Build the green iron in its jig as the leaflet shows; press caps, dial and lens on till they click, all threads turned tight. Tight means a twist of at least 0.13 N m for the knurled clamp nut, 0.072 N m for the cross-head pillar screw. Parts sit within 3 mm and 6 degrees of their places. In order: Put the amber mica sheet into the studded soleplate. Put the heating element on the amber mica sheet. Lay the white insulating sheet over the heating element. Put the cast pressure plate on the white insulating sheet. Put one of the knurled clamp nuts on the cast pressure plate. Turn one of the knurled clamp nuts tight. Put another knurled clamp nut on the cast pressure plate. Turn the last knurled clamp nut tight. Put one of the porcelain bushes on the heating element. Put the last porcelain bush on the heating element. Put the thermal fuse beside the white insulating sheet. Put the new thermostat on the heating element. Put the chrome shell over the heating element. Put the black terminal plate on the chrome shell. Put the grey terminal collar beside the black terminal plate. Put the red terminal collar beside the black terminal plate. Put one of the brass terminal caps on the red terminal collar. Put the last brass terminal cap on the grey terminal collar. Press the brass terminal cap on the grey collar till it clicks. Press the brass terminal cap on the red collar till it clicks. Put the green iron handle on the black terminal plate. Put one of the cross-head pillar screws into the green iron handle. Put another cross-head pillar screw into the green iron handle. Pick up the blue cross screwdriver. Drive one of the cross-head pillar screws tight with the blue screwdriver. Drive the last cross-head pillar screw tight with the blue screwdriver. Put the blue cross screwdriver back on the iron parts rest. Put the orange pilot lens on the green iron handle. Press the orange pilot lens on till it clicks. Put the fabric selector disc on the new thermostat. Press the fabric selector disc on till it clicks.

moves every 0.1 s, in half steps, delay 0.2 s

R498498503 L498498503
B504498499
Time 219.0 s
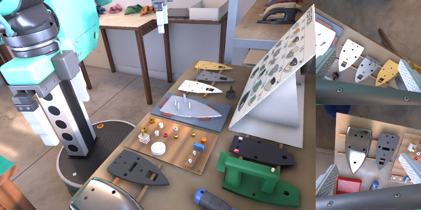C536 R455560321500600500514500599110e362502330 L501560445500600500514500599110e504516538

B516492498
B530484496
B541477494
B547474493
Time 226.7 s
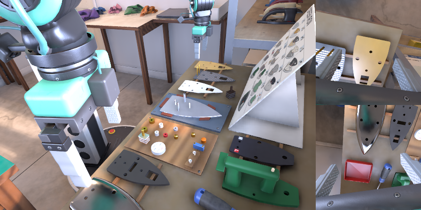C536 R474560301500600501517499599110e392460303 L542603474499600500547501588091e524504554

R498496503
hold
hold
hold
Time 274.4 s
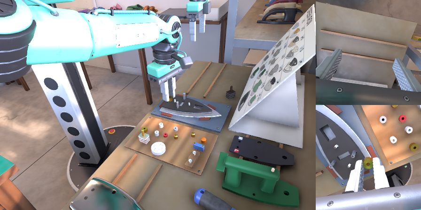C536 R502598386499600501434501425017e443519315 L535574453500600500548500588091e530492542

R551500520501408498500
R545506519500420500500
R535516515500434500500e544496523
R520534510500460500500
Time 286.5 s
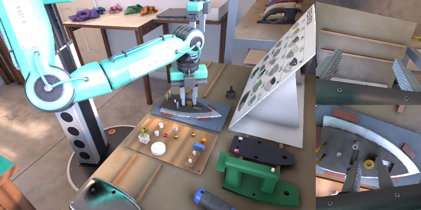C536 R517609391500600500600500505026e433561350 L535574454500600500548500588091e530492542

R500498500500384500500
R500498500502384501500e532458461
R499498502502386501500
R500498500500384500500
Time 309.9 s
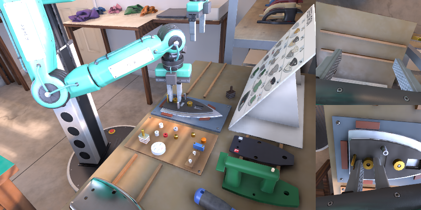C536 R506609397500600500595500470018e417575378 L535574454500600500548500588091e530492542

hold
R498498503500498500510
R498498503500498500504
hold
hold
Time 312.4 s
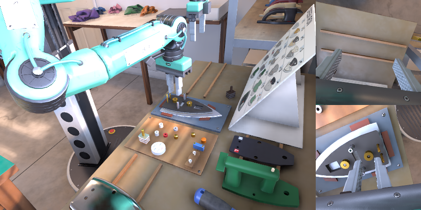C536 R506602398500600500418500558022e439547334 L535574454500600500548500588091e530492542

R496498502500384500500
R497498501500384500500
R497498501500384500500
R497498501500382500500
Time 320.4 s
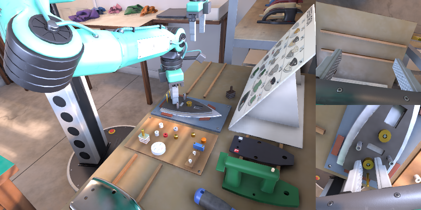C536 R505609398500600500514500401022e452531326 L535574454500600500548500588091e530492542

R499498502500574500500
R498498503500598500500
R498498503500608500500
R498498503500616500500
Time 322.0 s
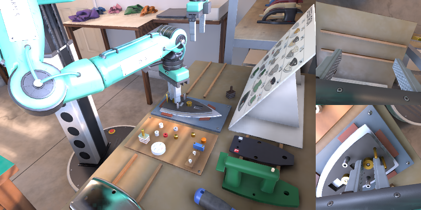C536 R506609398500600500459500591018e432555340 L535574454500600500548500588091e530492542

R497498501500614500500
R497498501498616499500
R497498501498614499500
R497498501501616498500
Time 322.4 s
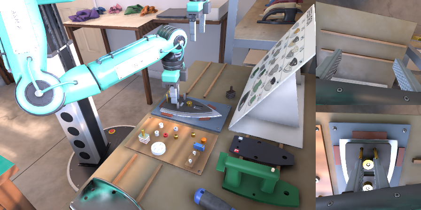C536 R506610398500600500540500591018e425564351 L535574454500600500548500588091e530492542

R496496502501616498500
R496496502500616500500
R496496502500610500500
R496496502498594499500
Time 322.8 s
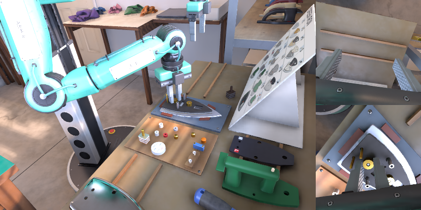C536 R505610398500600500595500530018e418572368 L535574454500600500548500588091e530492542

R496496502498572499500e495512561
R496496502500538500500
R497496501500514500500
hold
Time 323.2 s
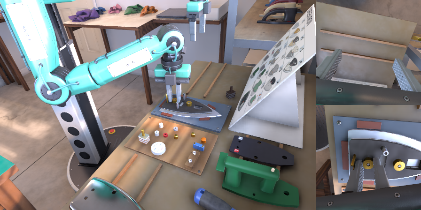C536 R505610398500600500595500469018e415576384 L535574454500600500548500588091e530492542

hold
R497496501500498500510
R497496501500498500504
hold
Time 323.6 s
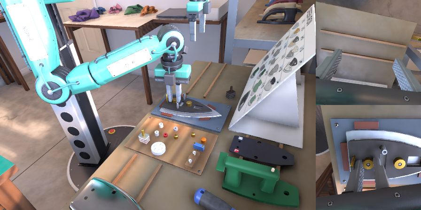C536 R505610398500600500594500467018e415577386 L535574454500600500548500588091e530492542

hold
R501494503
R501472503
R499450502500492500500
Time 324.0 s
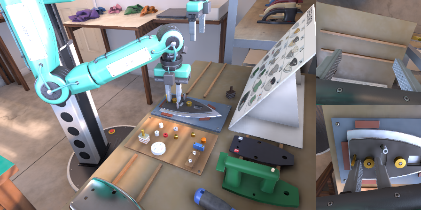C536 R505609398500600500594500467022e415577386 L534574454500600500548500588091e530492542

R500458500500456500500
R500478500500418500500e523484422
R500494500500394500500e523476403
R501498498502386501500
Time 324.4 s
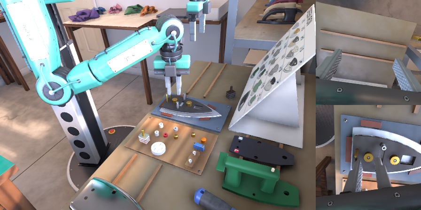C536 R505602398500600500599500488022e417576383 L535574454500600500548500588091e530492542

R500500500502382501500
R499498502502382501500
R498498503502384501500
R499498502502384501500
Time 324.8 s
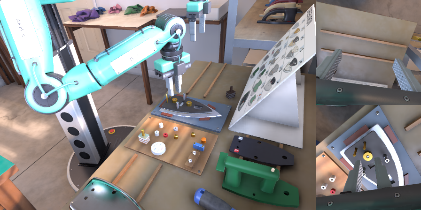C536 R506602398500600500576500565022e422570363 L535574454500600500548500588091e530492542

R499498502500384500500
R499498502500384500500
R498498503502382501500
R498498503502384501500
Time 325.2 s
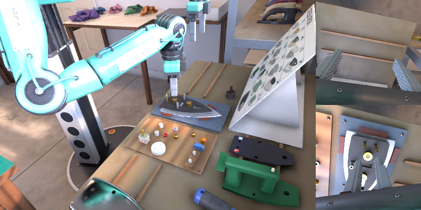C536 R506602398500600499501501600022e428562348 L535574454500600500548500588091e530492542

R499498502500382500500
R497498501500384500500
R496498502502382501500
R496496502502382501500
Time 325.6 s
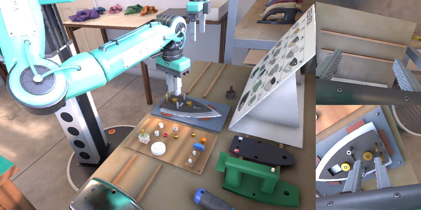C536 R506602399500600500425500567022e435552338 L535574454500600500548500588091e530492542

R496496502500382500500
R497498501500380500500
R497498501500382500500
R498498499500384500500
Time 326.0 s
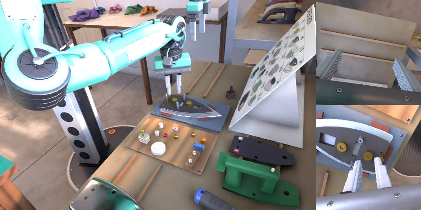C536 R505601399500600500401500487022e442543331 L535574454500600500548500588091e530492542

R497496501502382501500
R497500501502382501500
R498516499500384500500
R497532501500390500500
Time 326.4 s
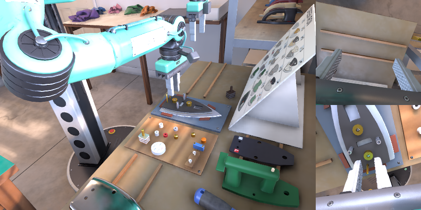C536 R505601399500600500445500416022e447536327 L535574454500600500548500588091e530492542

R497536501500420500500
R499530502500456500500
R499518502500482500500
R497506501500494500500
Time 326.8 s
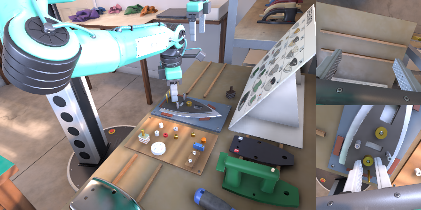C536 R505608398500600500509500400022e451531326 L535574454500600500548500588091e530492542

hold
hold
R499498502500538500488
R498498503500576500500
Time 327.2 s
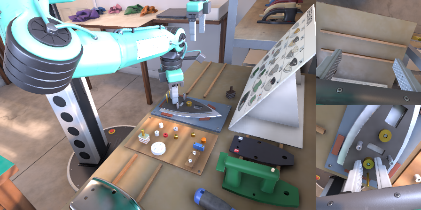C536 R505609399500600500514500401022e451532326 L535574454500600500548500588091e530492542

R498498503500600500500
R498498503498608499500
R498498503498612499493
R498498503500614500500
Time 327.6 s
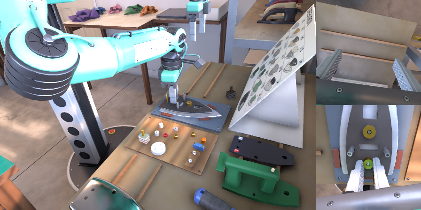C536 R505609399500600500461500408017e449535327 L535574454500600500548500588091e530492542

R498498503500612500500
R498498503500612500500
R498498503500612500500
R498498503500614500500
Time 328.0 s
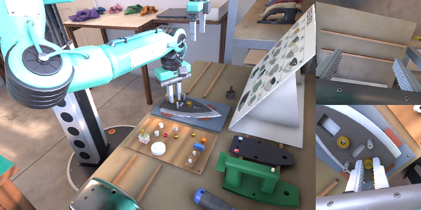C536 R505609399500600500406500466017e443542330 L535574454500600500548500588091e530492543

R498498503500614500500
R498498503500614500500
R498498503498612499500
R499498502498612499500
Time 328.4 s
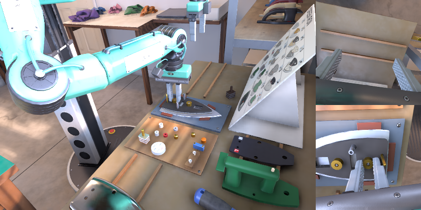C536 R506609399500600500411500546017e437549335 L535574454500600500548500588091e530492543

R499498502500612500500
R499498502500614500500
R499498502500614500504
R497498501500610500500
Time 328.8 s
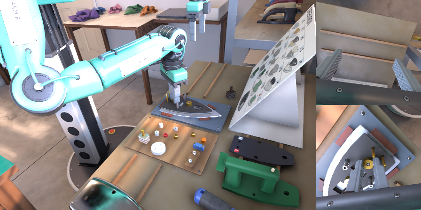C536 R506609398500600500472500596017e431558343 L535574454500600500548500588091e530492542

R497498501498596499500
R497498501500576500500
R497498501500546500500
R497498501500520500500
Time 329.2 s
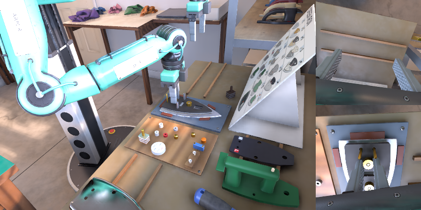C536 R506610398500600500544500590017e424566354 L535574454500600500548500588091e530492542

hold
hold
R498498499500520500500
R498498499500540500500
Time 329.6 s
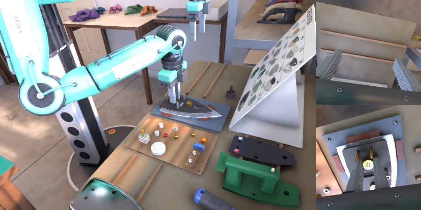C536 R505610398500600500556500583017e422568358 L535574454500600500548500588091e530492542

R498498499498548499500
R498498499498546499500
R498498499500530500500
hold
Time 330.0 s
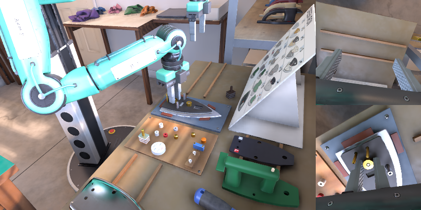C536 R505610398500600500575500566018e420570362 L535574454500600500548500588091e530492542

hold
R498498499498500499510
R498498499498500499509
hold
